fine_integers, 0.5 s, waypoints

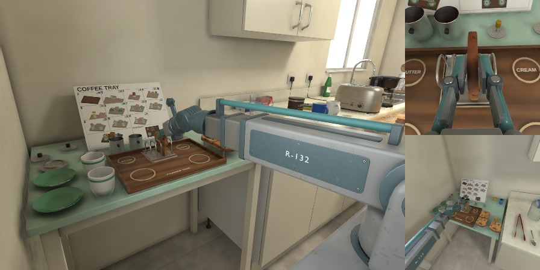R 804 60 108, 88 0 -47, 0 -100 0, 17. Base. Camera 20 427 398, 77 -55 -33, -58 -82 1
80383,5983,10763,-26893,-33,-16153,1692,0,0,0

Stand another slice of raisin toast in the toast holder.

78339,5273,13860,-26951,186,-15943,1695,-2,-9,0
